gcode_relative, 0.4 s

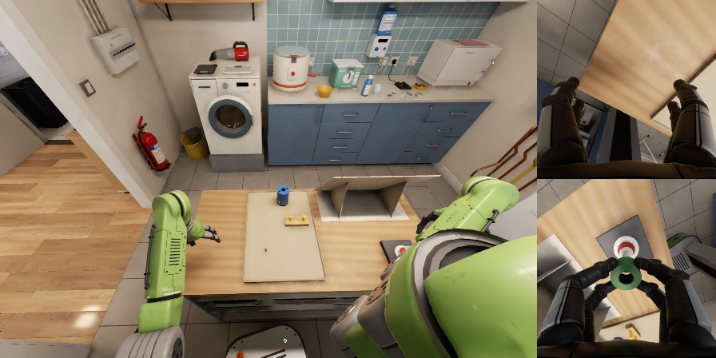R 254 -632 1022, 1 1 -100, -78 63 0, 21, tips 19 -19 146, 18 18 146, -18 19 146, -18 -21 146. L 455 150 979, 0 0 -100, 31 -95 0, 126, tips 18 74 147, 18 -74 147, -18 -74 147, -18 74 147. Base. Camera 109 -24 1650, 66 -18 -73, -26 -97 0

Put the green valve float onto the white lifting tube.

T1 G91 G1 X-0.5 Y0.4 Z-4.8 A0.0 B0.0 C0.0 S6.1
